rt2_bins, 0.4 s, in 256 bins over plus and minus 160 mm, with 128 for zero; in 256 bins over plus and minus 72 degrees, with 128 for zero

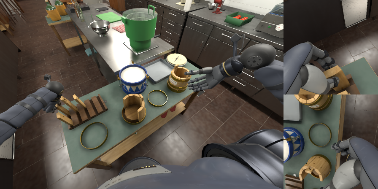R 415 -320 1176, 40 80 -45, 15 -54 -83, 96, tips 15 -12 123, 21 106 124, 4 106 125, -13 107 122, -28 104 102. L 595 433 939, 32 5 -95, 34 -94 7, 13, tips 15 -32 124, 24 -60 125, 6 -59 126, -10 -40 63, -21 -39 57. Base. Head -14 53. Camera 122 -18 1528, 58 -15 -80, -24 -97 0

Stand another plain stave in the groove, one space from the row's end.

0 128 128 128 128 128 128 0 128 128 128 128 128 128 128 128 128 128 128 128 128 128 128 128 128 168 128 128 128 254 128 128 128 128 128 128 128 128 128 128 128 125 128 128 127 128 128 128 128 128
